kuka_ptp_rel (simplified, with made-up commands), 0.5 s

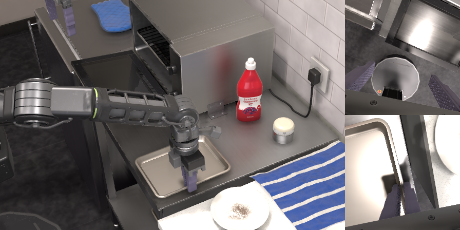R joints 63 40 38 72 -42 65 -10, 490 -580 888, 5 0 -100, -17 -99 -1, 10. L joints -59 26 -35 87 -4 80 27, 462 18 1123, 0 0 -100, 0 -100 0, 110. Torso joints 565. Camera -117 -1441 2030, 42 64 -65, 81 -59 -5

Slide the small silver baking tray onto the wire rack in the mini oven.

R: PTP_REL {A1 3.38, A2 -7.25, A3 -0.35, A4 12.35, A5 1.56, A6 -5.71, A7 17.56}
R: GRIP(0.0)
L: PTP_REL {A1 0.03, A2 0.05, A3 0.01, A4 -0.04, A5 0.02, A6 0.01, A7 -0.02}
